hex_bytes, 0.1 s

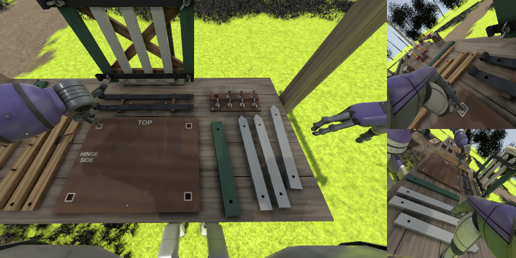R 430 342 175, 0 100 0, -96 0 27, 96, tips 15 -12 123, 24 105 124, 6 106 125, -10 39 72. L -418 443 296, -7 100 0, 94 7 -35, 0, tips 15 -39 124, 24 -52 126, 6 -53 125, -10 -41 59. Base. Head 0 60. Camera 1333, 0 87 50, 100 0 0

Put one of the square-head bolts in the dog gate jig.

800800800800800800000800800800800800800800800800800800800800800800800800800FFF800800800800800800800800800800800800800800800800800
